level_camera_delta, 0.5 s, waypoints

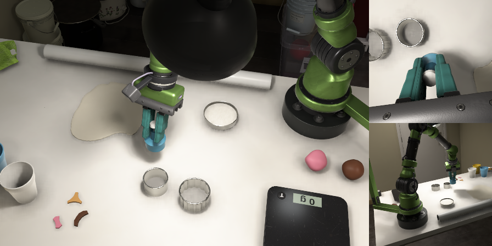R -65 694 599, -14 95 -27, -90 -1 44, 19. Camera 799, 0 74 67, 100 0 0

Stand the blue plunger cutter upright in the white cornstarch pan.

R631501610500493499493
